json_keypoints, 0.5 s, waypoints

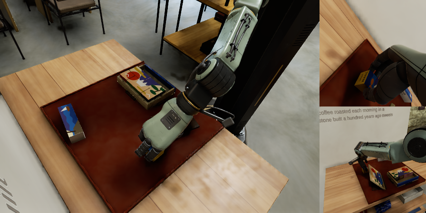R 546 395 70, 13 -24 -96, 88 48 0, 38, tips 20 26 149, 31 84 150, 8 84 150, -14 48 74. Base. Camera 667 674 591, -26 -61 -75, -96 28 10
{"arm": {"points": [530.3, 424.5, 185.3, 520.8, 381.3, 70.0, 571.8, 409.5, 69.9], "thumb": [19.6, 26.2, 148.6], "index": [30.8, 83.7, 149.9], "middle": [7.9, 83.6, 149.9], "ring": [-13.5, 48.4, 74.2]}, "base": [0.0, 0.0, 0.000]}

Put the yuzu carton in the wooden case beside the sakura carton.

{"arm": {"points": [599.7, 405.4, 227.1, 595.9, 366.0, 111.8, 634.2, 386.2, 111.8], "thumb": [20.0, 36.0, 146.8], "index": [30.3, 78.8, 149.0], "middle": [7.7, 78.5, 148.5], "ring": [-13.6, 50.1, 69.1]}, "base": [-0.2, 0.0, 0.000]}
